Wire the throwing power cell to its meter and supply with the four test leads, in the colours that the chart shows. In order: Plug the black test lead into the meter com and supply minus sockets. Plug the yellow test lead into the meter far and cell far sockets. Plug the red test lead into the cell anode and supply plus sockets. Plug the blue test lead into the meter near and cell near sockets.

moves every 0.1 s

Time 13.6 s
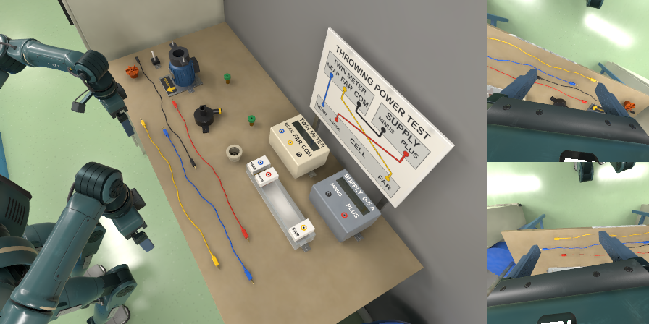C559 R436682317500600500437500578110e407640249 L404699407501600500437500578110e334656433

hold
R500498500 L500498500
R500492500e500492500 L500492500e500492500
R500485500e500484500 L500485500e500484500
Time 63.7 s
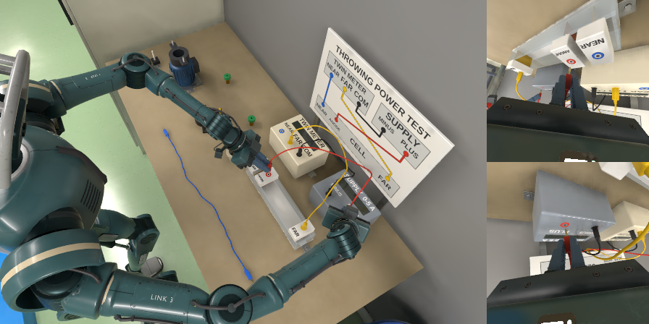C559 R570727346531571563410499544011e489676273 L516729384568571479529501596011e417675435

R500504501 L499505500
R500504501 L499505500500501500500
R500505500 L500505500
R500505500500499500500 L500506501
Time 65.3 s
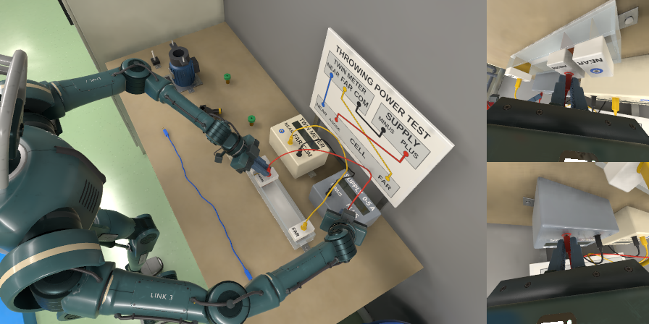C559 R570732347532569564410500544011e488680276 L516736384569569479529500596011e417680434

R500518499498500501500 L499515500
R499518499 L499518500
R499520499498500501500 L499520500
R499523499 L499523500
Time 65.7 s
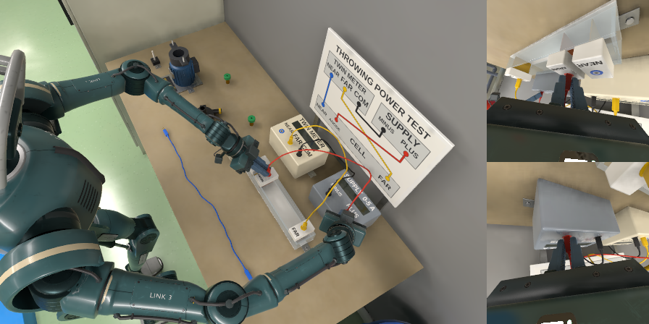C559 R570733347533568565411501545011e488681276 L516736384571568478530500596011e416681434

R503504501499500501500 L503503501500500501500
hold
hold
hold
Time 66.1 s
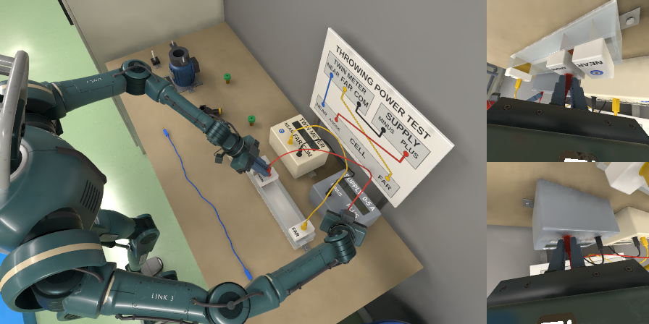C559 R570733347532569565410500544011e488681276 L516736384570568478530500595011e416681434

hold
R503502500 L502501501
R503500500 L502499501
hold
hold
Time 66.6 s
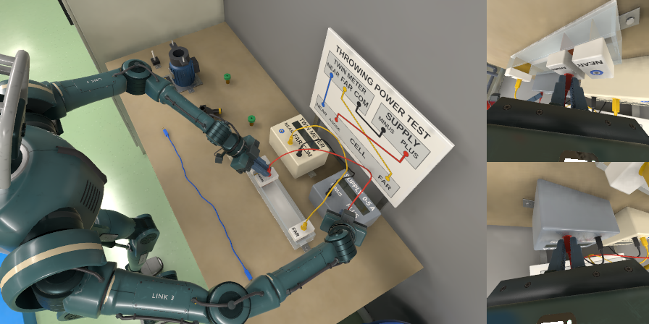C559 R570733347532569565410500544011e488680276 L516736384569568478530500595011e416680434

R500501500500500500500
hold
hold
hold
R501501500500500500510 L502499501500500499510
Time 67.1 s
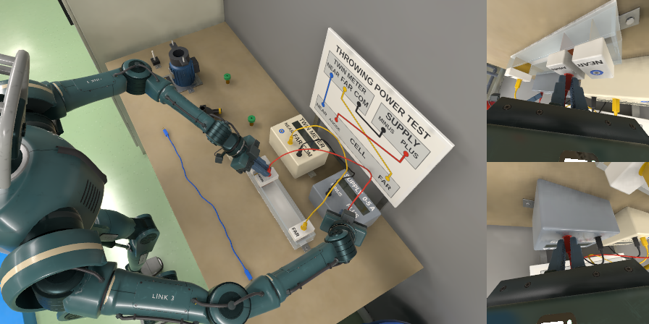C559 R570733347532569565410500544011e488680276 L516736384569569478530500595011e416680434

hold
hold
hold
R499497499 L498498500
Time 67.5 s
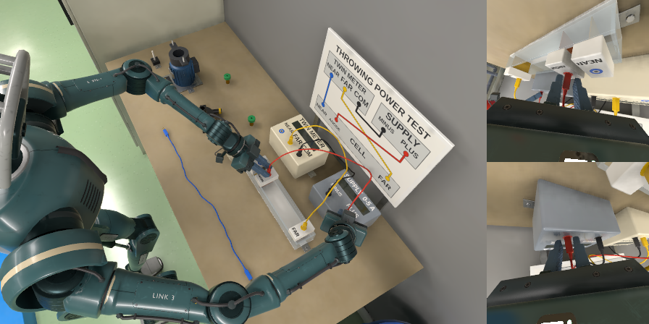C559 R570733347532569565410500544021e488680276 L517736384570568478530500595021e416680434

R496489494500500499500 L492491503
R493481489499500499500 L485484507501500501500
R487477486494497499500 L479482510504502505500
R483477486488494500500 L476483512507504510500
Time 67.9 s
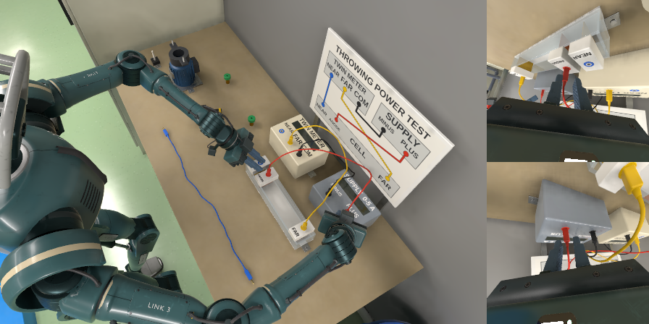C559 R566725342531573561409504541021e487676267 L510729387566572480532498595021e413676439

R481479486485493500500 L474486514509505513500
R479481487484493500500 L472488515510506513500
R477482487483493500500 L470490516510506513500
R475483487483492500500 L468492518510506513500
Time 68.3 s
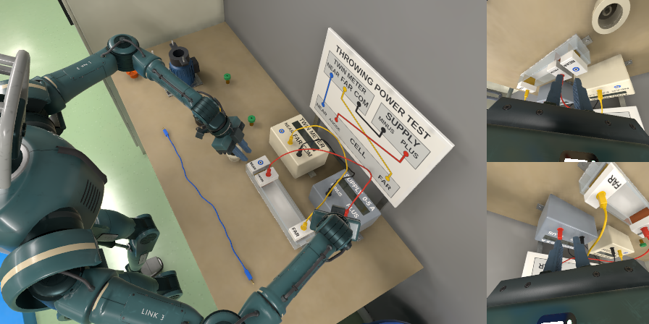C559 R557717336526585545405513530021e487667261 L497724394550585486540491591021e410666444

R474485487484492500500e498480490 L466494520510506514500e493479508
R473488487484492500500 L465496520510505514500e492480508
R471490487484492500500 L464497521510505513500
R470492487483492500500 L462499523510506513500
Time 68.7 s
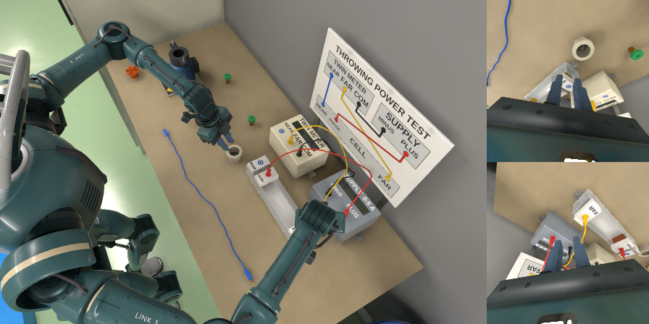C559 R545712330523594527403520515021e486660256 L482723403533594496549486586021e406658448

R469494487483493500500 L461501523510506514500
R469497487484493500500 L461503523510506514500
R469501486484492500500 L461504524511505513500e488489507
R468503486483492500500 L460506524511505513500e489491506
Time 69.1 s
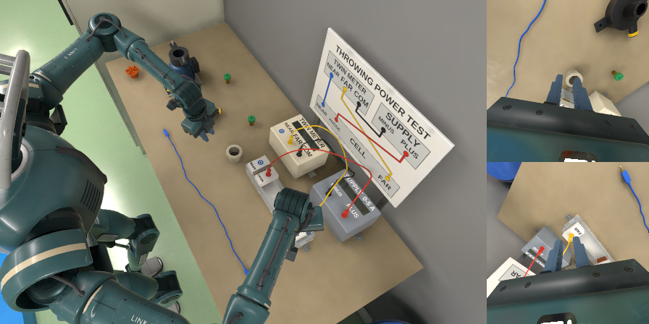C559 R532710324522597506403523498021e485657254 L466724413515598509559484579021e400654452

R468505487483493500500 L460507523510506514500e489494506
R468508487483493500500 L460509524510506514500e490495505
R470512487484492500500 L462509523510505513500
R471515487484492500500 L463510522510505513500
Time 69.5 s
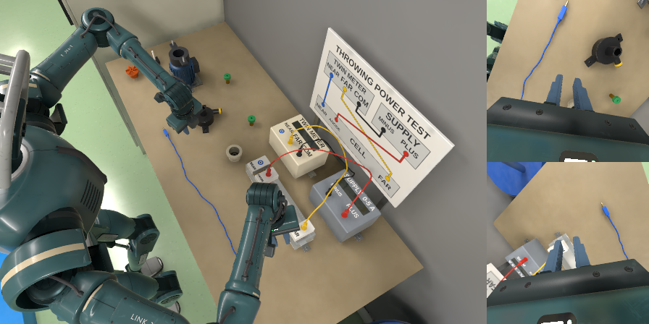C559 R519714318524596485404521482021e485655254 L449728422497597523568485572021e395652454

R471518487484493500500 L464512521510506513500
R473520488483493500500e504500510 L466513520510505513500
R475523489483493500500 L468514518510505513500e502503499
R477525489484493500500e506507516 L470515518510505513500
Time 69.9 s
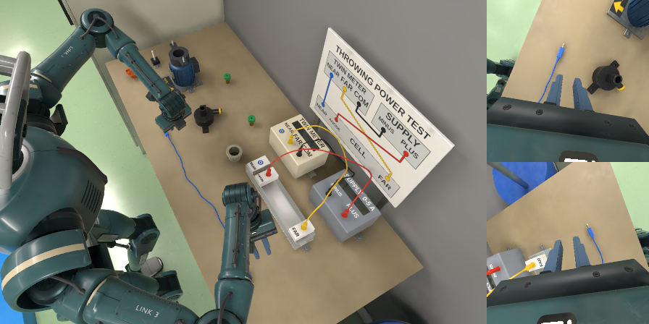C559 R507723313528589464407516467021e487656258 L434733431481591538576489564021e393653455

R479528490484493500500 L473516516510506513500
R481532491483492500500 L475517513510506513500
R485532493484492500500 L481516511510505512500
R487533493485493500500 L484517510510505512500
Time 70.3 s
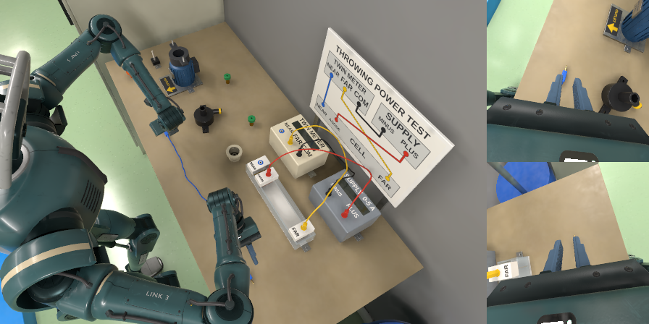C559 R500737309533578448412507454021e489663268 L424741436469579553582495556021e397657454

R492530495486494499500 L489515507509505511500
R495527497488495499500 L492513504507504509500
R497522499 L496510502504502505500
R498518500 L498508501
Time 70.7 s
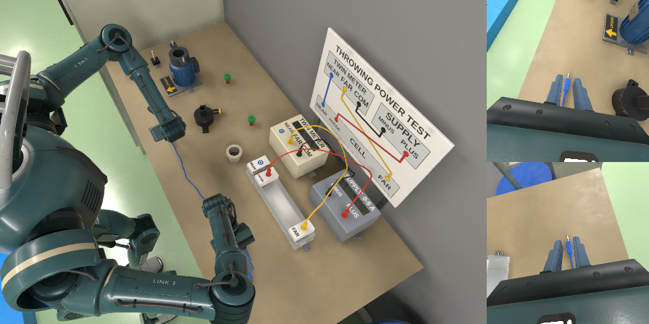C559 R497748308537570440414501449021e490670277 L422746438463570561585500552021e403662450

R500510500
L500502500
hold
hold
R502503499500500501500 L500504502499501500500
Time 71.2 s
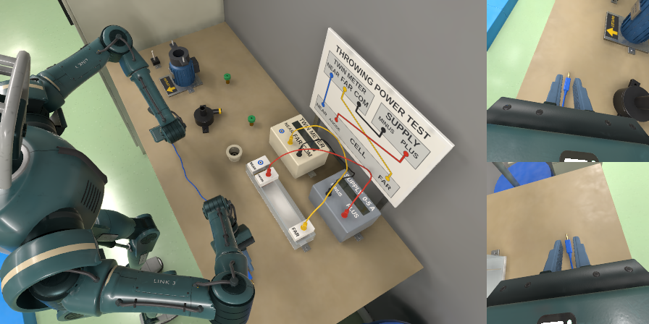C559 R498749308537571440414501449021e490672277 L422747438463570561585500552021e403663450

R503507499 L500509504e501502499
R503511499499499501500 L500513505500501500500e502505498
R502513500 L501515503500502500500e504506497
R501513499 L501515501e503509497
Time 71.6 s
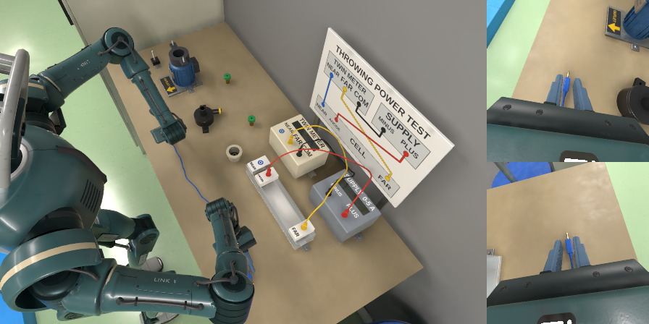C559 R499753308537571440415500448021e490674278 L422752440464571561586500550021e404665449

R501511499 L501512500e502507498
R501507500 L500509500
R500506500 L499507500
L500504500
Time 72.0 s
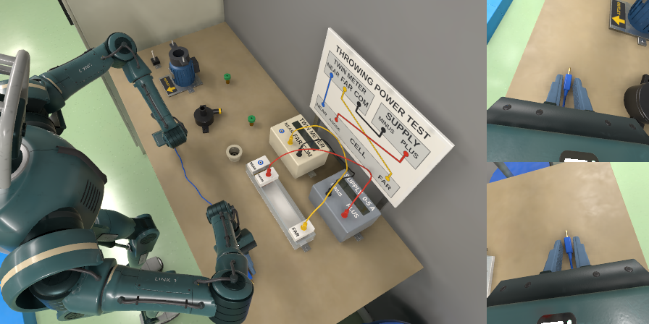C559 R499757308537571440415500448021e489676279 L422756440464571561587500550021e405667448

R499501500
hold
hold
R500500501500500500479 L500500500500500500479
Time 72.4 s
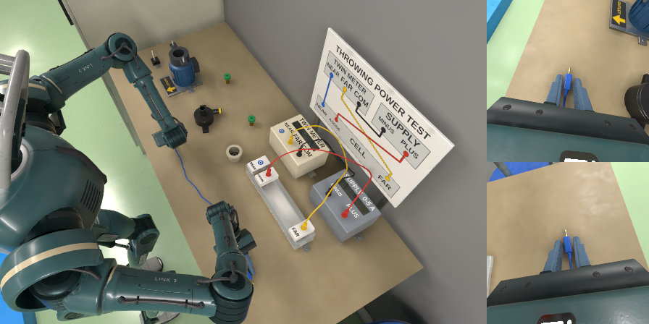C559 R499757308537571440415500448021e489676279 L422757440465571561587500550021e405668448

hold
hold
hold
R500498500 L500498500
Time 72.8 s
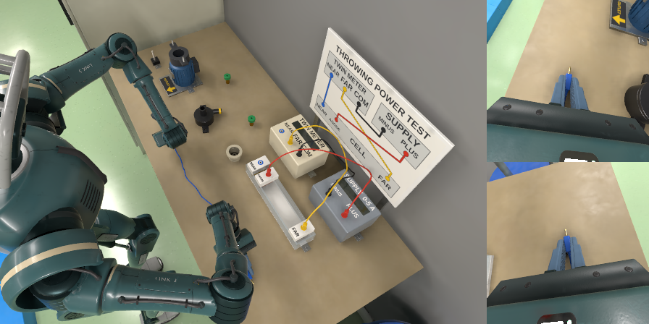C559 R499757308537571440415500448011e489676279 L422757440465571561587500550011e405668448

R500488500501501500500 L501488499499499499500
R500475501503502500500 L502476499498499497500
R499462504508505500500 L503462498495497494500
R498453506512507499500e501471477 L504454497493495492500
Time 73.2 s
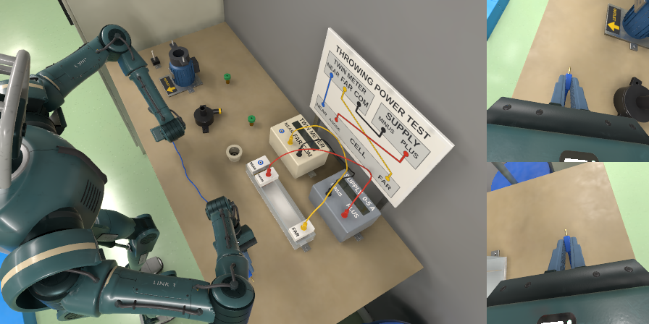C559 R499748309535574443413503451011e490670274 L423747439467575558586498552011e400661452

R498449508513508499500 L506450495492495490500e472466514
R498450510513508500500 L508450494492495490500
R497450513514508500500 L512450493491494490500
R497451516514508499500e496471488 L515452492491494490500
